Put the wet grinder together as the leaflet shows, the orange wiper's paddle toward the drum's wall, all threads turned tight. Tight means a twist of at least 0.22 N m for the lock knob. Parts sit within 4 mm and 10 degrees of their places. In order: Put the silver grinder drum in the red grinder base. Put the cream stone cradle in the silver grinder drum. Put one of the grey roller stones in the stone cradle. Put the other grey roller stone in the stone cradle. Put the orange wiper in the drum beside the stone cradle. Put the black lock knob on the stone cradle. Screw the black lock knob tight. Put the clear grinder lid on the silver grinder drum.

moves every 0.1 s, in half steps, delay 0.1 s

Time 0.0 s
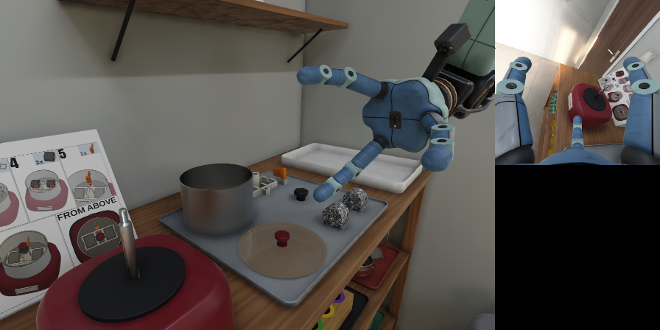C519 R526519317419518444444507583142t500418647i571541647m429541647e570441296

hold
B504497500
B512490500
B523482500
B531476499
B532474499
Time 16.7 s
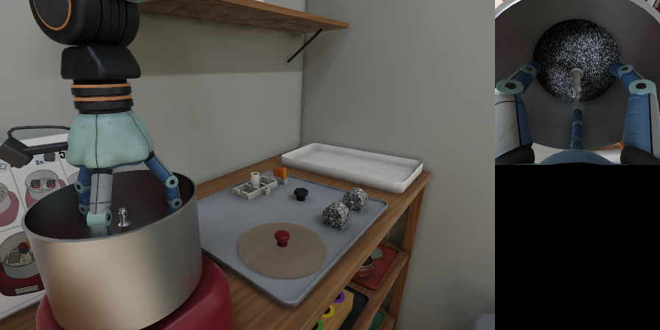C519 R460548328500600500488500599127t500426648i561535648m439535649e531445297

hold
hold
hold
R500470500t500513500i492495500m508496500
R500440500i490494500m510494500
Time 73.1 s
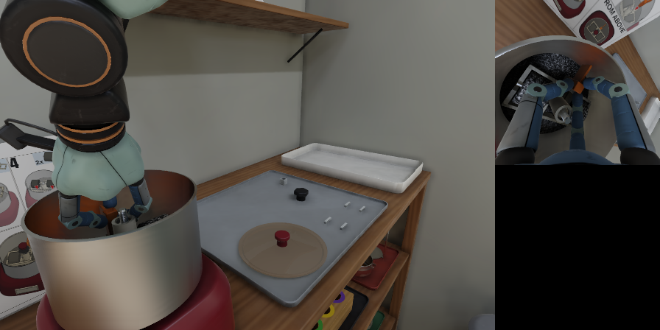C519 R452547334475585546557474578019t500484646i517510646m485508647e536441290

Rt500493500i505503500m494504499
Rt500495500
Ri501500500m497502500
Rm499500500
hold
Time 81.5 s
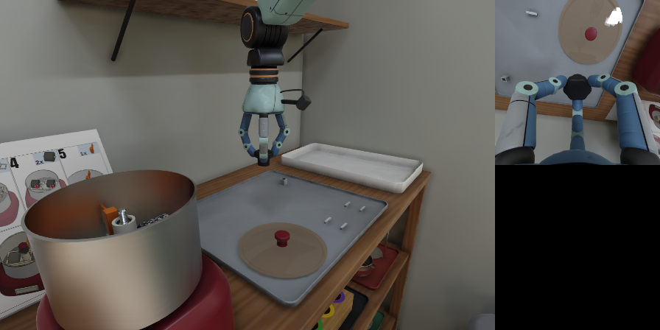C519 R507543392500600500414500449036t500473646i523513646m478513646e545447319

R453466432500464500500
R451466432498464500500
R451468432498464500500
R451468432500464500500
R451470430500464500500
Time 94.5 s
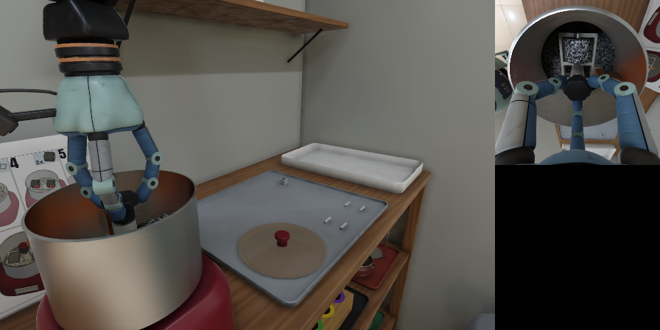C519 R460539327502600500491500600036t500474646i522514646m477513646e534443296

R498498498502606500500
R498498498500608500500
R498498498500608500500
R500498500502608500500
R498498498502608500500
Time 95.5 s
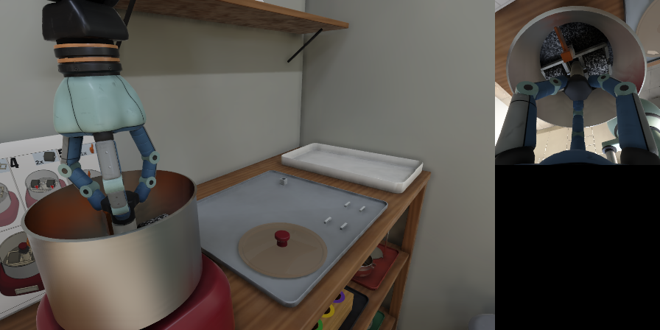C519 R460539327503600500599498487036t500474646i523513647m479514646e533443296

Rt500506498i488495496m509493496
hold
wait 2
R498496498
hold
Rt499508497i487494494m511494495
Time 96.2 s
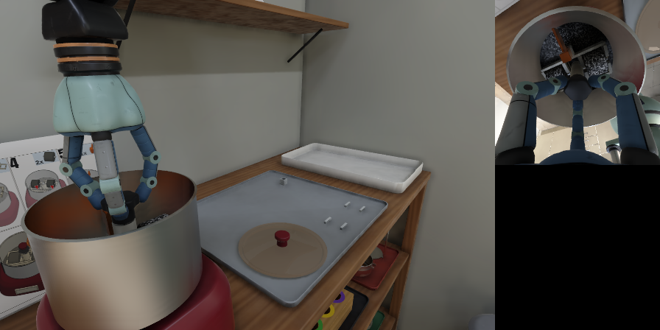C519 R459539327503600501599497487036t500474646i523514647m478514646e533443296

Rt499509496i486493493m512493494
Rt499510496i484492493m514492494
Rt500505498i492496497m507496497
R500496500t500499500i500500501m500499500
Rt500497500i502501500m498501500
Rt500496500i503502500m496502500
Rt500494500i505503499m494503499
Ri504502500m495502500
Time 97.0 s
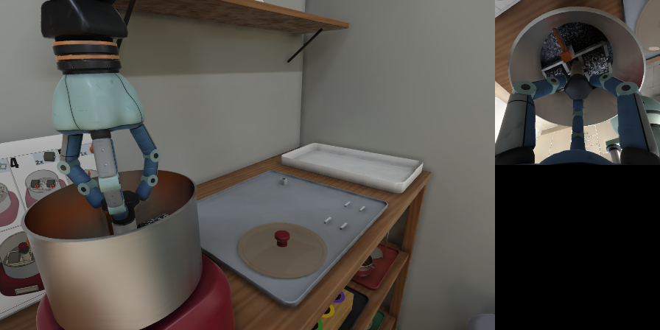C519 R459538327503600501599498487045t500469646i526516647m475516646e533443296

Ri503501500
hold
R500500500500476500500
R500500500500434500500
R500500500498404500500
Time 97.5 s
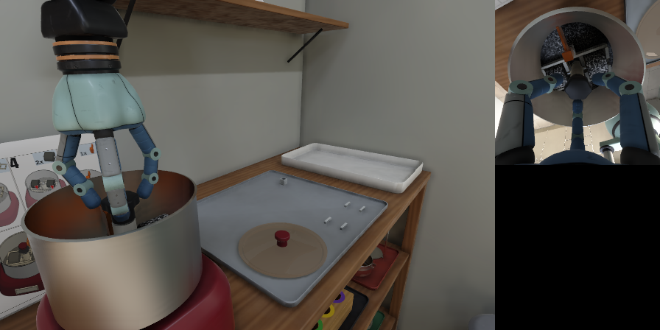C519 R459538327502600501600497509051t500467646i529517647m472517647e533443296

R500500500498394500500
R500500500498394500500
R500500500498392500500
R500500500498392500500
R500500500500392500500
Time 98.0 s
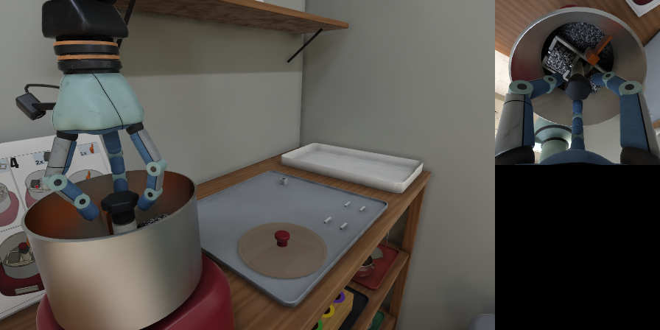C519 R459538327502600500545499589051t500467646i529517647m472517647e534443296

R500500500500392500500
R500500500498392500500
R500502500498392498500
R500500500500392498500
R500500500498392500500
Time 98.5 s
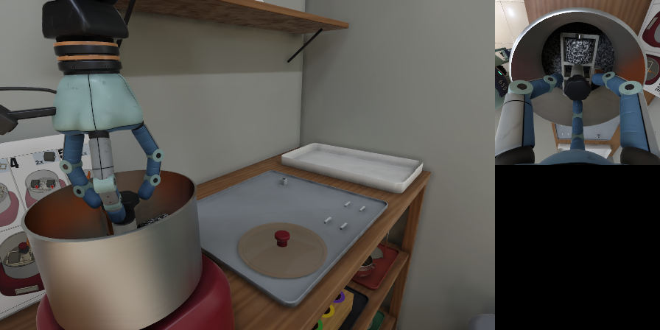C519 R459538327502600501449500586051t500467646i529517647m472517647e534443296

R500500500498394500500
R500500500500394500500
R500500500500392500500
R500500500498392498500
R500500500498392498500
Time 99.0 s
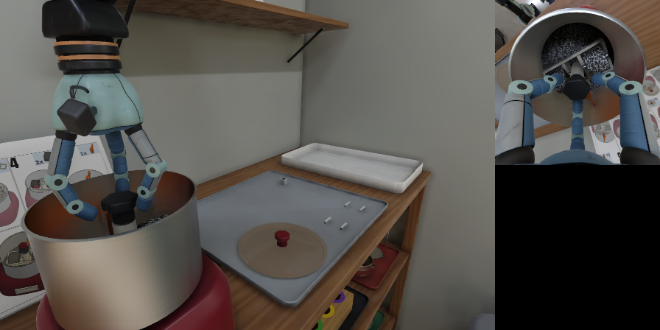C519 R459538327502600501400502503051t500467646i529517647m472517647e534443296

R500500500498392500500
R500500500500394500500
R500500500500394500500
R500500500498392500500
R500500500498392500500
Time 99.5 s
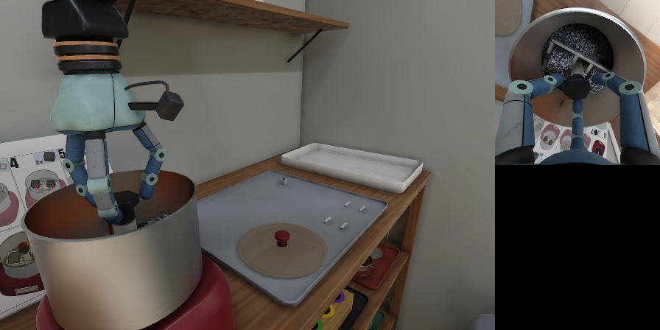C519 R459538327502600500444501417051t500467646i529517647m472517647e534443296

R500500500500392500500
R500500500500392500500
R500500500500394498500
R500500500500416498500
R500500500500460500500
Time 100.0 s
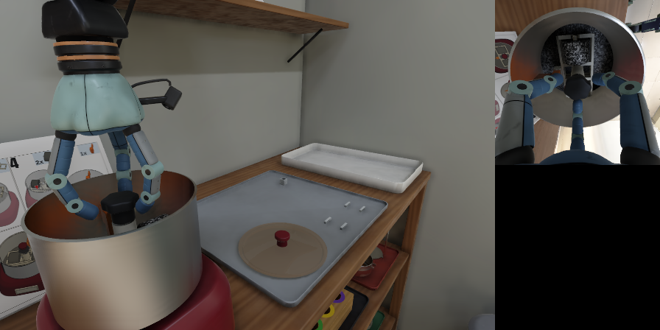C519 R459538327503600501534500406051t500467646i529517647m472517647e533443296

hold
hold
R500500500500500500500t500504501i495497500m504497500
hold
Rt500504500i495497500m504497500
Rt500506500i495497500m504498500
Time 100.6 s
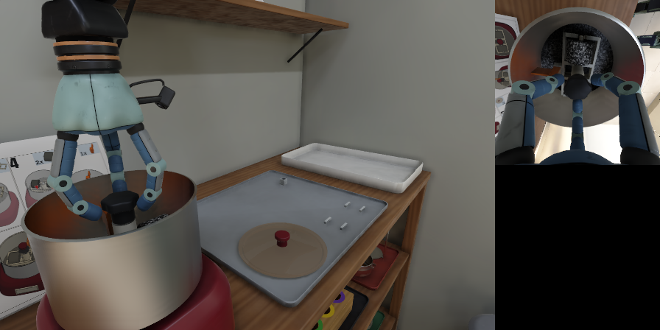C519 R459538327502600501538500408043t500470647i525515647m475515647e534443296

Ri495497500m504498500
Rt500505500i499499499m504498500
Rt500503499i496497498m503499499
Rt500507497i490494496m508495497
Rt500510496i487492495m511493495
hold
R500500500500524500500
R500500500500566500500
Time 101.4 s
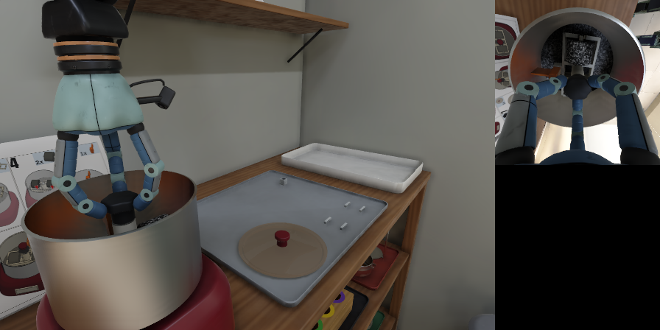C519 R459538327502600501536500407036t500474647i523513647m478513646e534443296

R500500500500596500500
R500500500502606500500
R500500498502610500500t500511496i486492494m512493495
R500500498502608502500t500512495i484491493m514492493
R500500500500608502500t500513495i484491493m515491493
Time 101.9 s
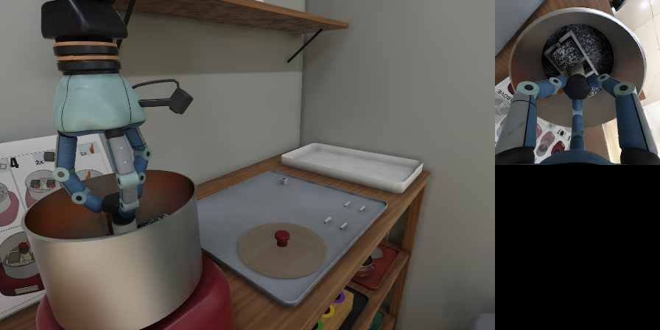C519 R459538327502600501449502414036t500474647i522513647m478512646e534443296

R500500498500608500500
R500500498500608500500
R500500498502606500500
R500498498502608500500
R500498498502608500500
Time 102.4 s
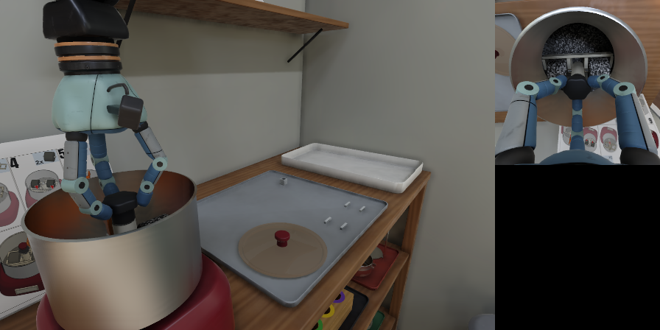C519 R459538327503600501400503497035t500474647i522513647m478512646e533443296

R500500498502606502500
R500500498502608502500
R500498498500608502500i486490493
R500498498500608500500
R500498498500606500500
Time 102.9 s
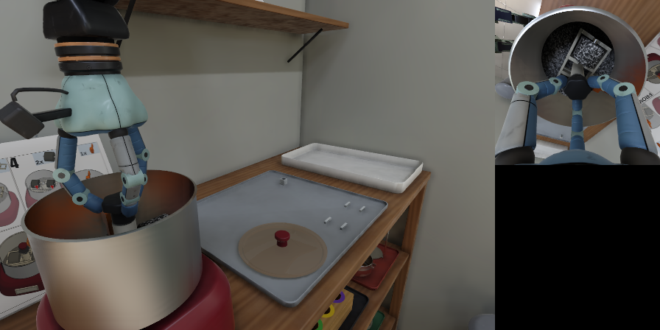C519 R460538327502600501444501583035t500474647i521514647m478512647e534443296

R498498498502608500500
R498498498502608500500
R498498498502608500500
R498498498502608502500
R498498498502606502500
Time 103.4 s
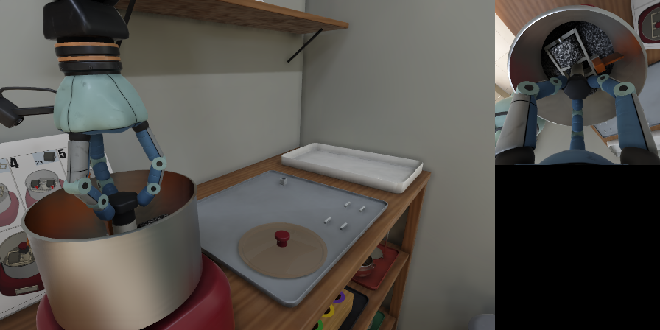C519 R460538327503600501540498592035t500474646i522514647m478513647e534443296

R498498498502608502500
R498498498500608500500
R498498498500608500500
R498498500502608500500
R498498500502582500500
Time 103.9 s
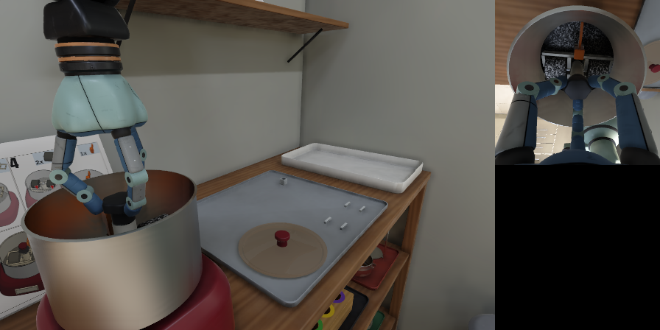C519 R460538327502600500599498515035t500475646i522514647m478513647e533443296

R498498500500542500500
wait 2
Rt500509497i488492495m511492495
Rt500503499i496497499m504497499
Rt500499500i501500500m499501500
Rt500497500i503501500m497502500
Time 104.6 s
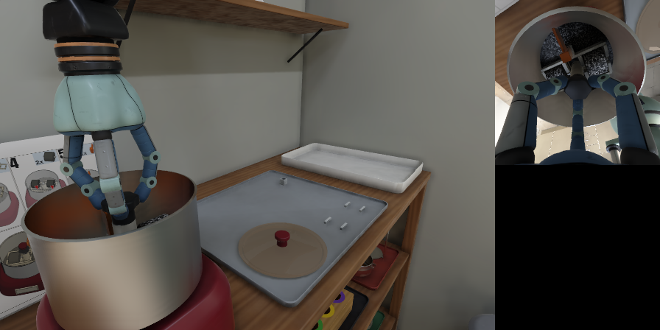C519 R459538327502600500599498487038t500474647i524514647m478514647e533443296

Rt500495500i504502500m496502500
Rt500493500i506503499m493503499
Rt500495500i504502500m495502500
Rm497501500
R500500500500492500500
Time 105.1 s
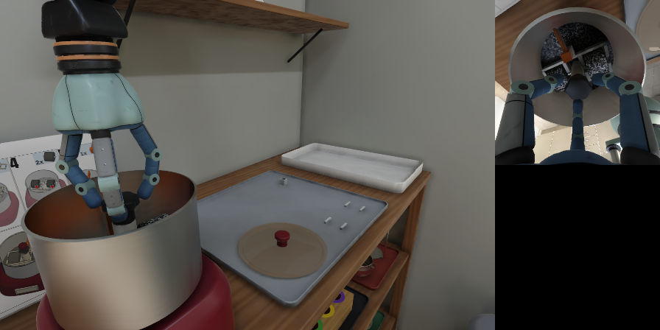C519 R459538327502600500599498487051t500467647i529517647m471517647e533443296

R500500500500456500500i500499500
R500500498500416500500
R500500498500396500500
R502500500498392500500
R502500502498392500500
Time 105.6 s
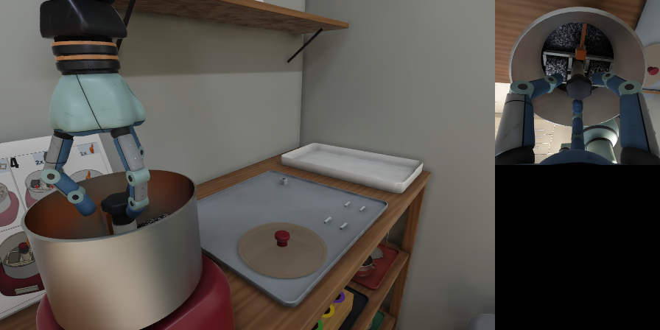C519 R459538327502600501583498556051t500466647i529517647m471517647e534443296

R500500502498392500500
R500500500498392500500
R500500500500392500500
R500500500500392500500
R500500498498392498500
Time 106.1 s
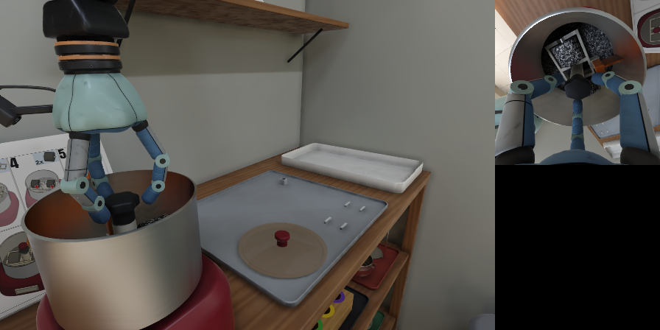C519 R459538327502600501497499600051t500466647i529517647m471517647e534443296

R500500500498392498500
R500500500500394500500
R500500500500392500500
R500500500498392500500
R500500500498394498500
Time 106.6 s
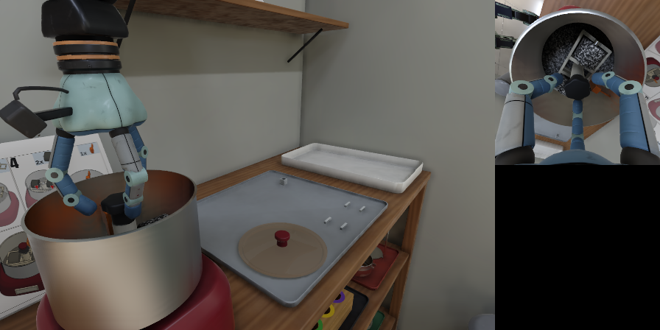C519 R459538327502600501413501550051t500466647i529517647m471517647e534443296

R500500500500394498500
R500500500500392500500
R500500500498392500500
R500500500498394500500
R500500500498394500500
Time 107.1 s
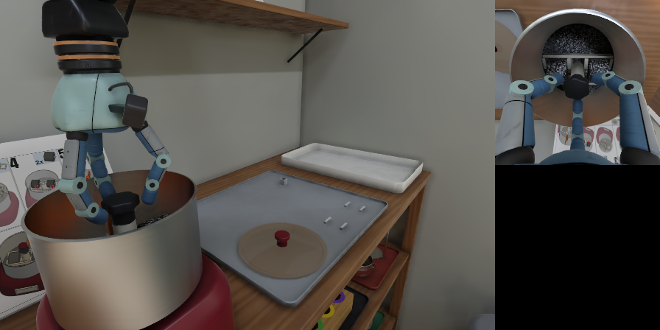C519 R459538327502600500411502454051t500466647i529517647m471517647e534443296

R500500500500392498500
R500500500500392498500
R500500500498394500500
R500500500498392500500
R500500500500392500500
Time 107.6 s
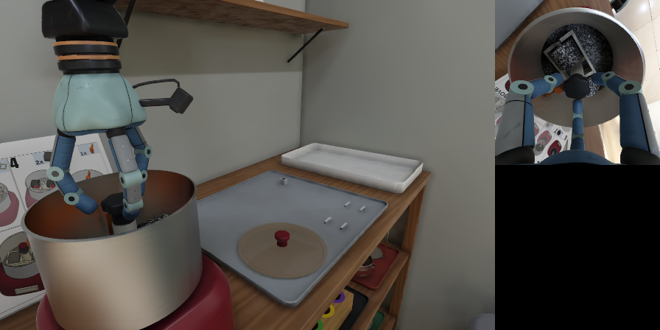C519 R460538327502600500492501400051t500466647i529517647m471517647e534443296

R498500500500400500500
R500500500500436500500
hold
hold
Rt500505500i494497500m505497500
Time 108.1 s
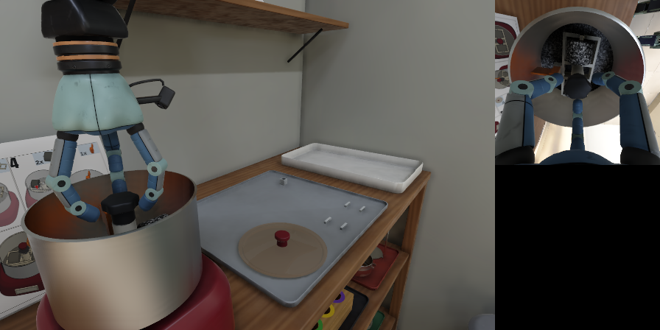C519 R459538327502600501539500408051t500466647i529517647m471517647e534443296

hold
Rt500505500
Rt500505500i494497500m505497500
Rt500505500i494497500m505497500
Rt500500499i499499499
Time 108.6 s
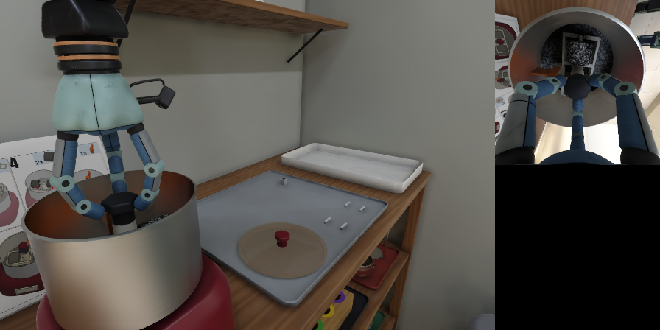C519 R460538327502600501538500408038t500473647i523514648m477513647e534443296

Rt500504498i494496497m504497498
Rt500511496i485491493m512493494
Rt500515495i481490491m516491492
Ri482490492
R500500500500506500500t500513495
R500500500500542500500
R500500500500582500500
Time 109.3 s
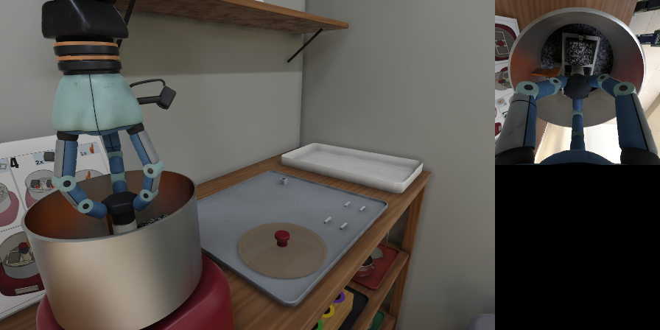C519 R459538327502600501526500403035t500474646i522513647m479513646e534443296

R500500500500600500500
R500500500500604500500t500513495i482489491m516491492
R500500500502604500500t500515494i480488490m518489491
R500500498502604500500t500517493i478487488m520488489
R500500498502604502500t500518493i477486488m521488489
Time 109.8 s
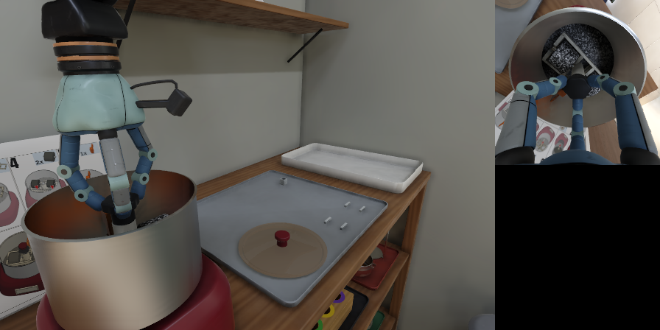C519 R459538327503600501436502423035t500474646i522513647m479512646e533443296

R500500498500604502500
R500498498500604500500
R500498498500604500500
R500500498502604500500
R500498498502604500500
